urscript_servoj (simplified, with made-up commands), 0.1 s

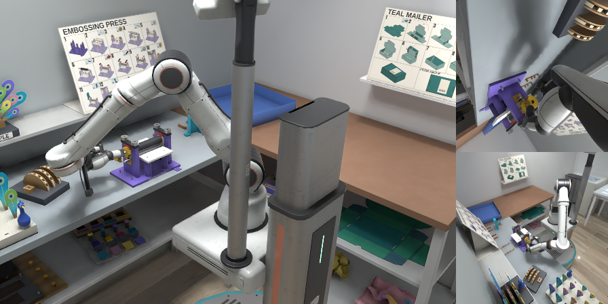R joints -46 28 107 -96 99 -5, 521 125 105, -2 -99 -11, 87 3 -48, 15, tips 24 41 154, 25 89 156, 9 64 89, -14 60 80, -31 59 72. Torso joints 401. Base. Camera -752 971 889, 60 -66 -46, -73 -68 2
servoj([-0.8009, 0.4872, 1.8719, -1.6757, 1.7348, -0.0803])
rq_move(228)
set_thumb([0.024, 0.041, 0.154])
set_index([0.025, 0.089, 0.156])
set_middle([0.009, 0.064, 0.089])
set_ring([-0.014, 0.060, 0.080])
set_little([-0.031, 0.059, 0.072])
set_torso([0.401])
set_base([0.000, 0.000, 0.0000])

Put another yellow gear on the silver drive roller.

servoj([-0.8032, 0.5895, 1.8820, -1.7406, 1.7587, -0.0485])
rq_move(255)
set_thumb([0.025, 0.051, 0.151])
set_index([0.026, 0.080, 0.152])
set_ring([-0.014, 0.060, 0.079])
set_little([-0.030, 0.059, 0.072])
set_base([0.000, 0.000, 0.0004])
